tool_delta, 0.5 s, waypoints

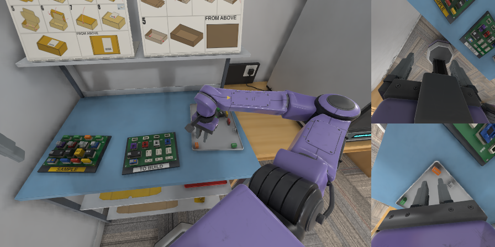R 74 498 371, -1 100 0, -83 0 55, 26. L -397 261 119, 0 100 0, 82 0 58, 94. Base. Head -35 48. Camera 570, 0 74 67, 100 0 0

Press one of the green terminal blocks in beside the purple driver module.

R432382508500500577500 L500500500500500500500 B500500500
